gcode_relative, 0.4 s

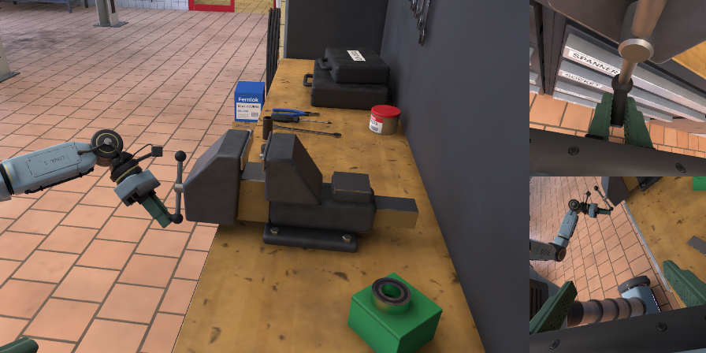R 374 -73 1277, -15 75 -64, 91 -14 -38, 110. L 263 539 875, 69 -26 -68, 0 -94 35, 16. Camera 572 -204 1449, -10 86 -51, 99 13 2

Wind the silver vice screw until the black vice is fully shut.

T1 G91 G1 X0.0 Y0.1 Z0.0
T2 G91 G1 X1.8 Y85.9 Z34.9 A0.0 B0.0 C0.0 S10.7
